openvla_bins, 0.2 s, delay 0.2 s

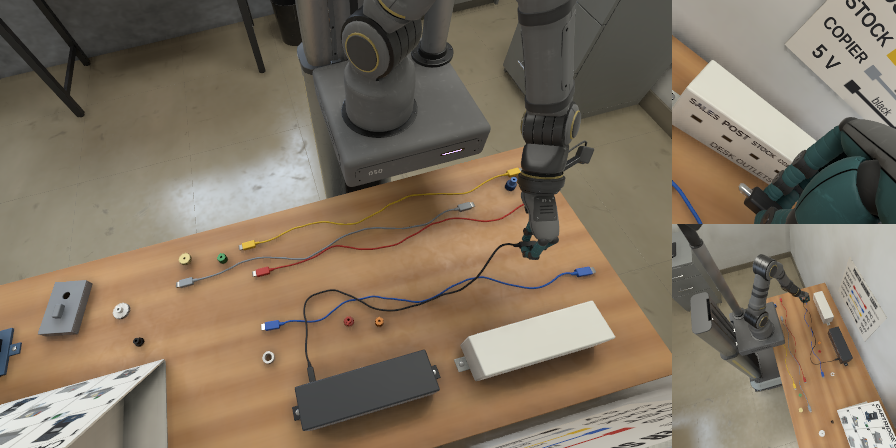R 343 35 660, 8 49 87, -1 87 -49, 7, tips 11 28 105, 15 46 106, 4 48 105. Base. Camera 769, -8 -48 -87

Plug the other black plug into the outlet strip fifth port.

118 130 117 132 142 154 0 128 128 128 128 128 128 128 128 128 128 128 128
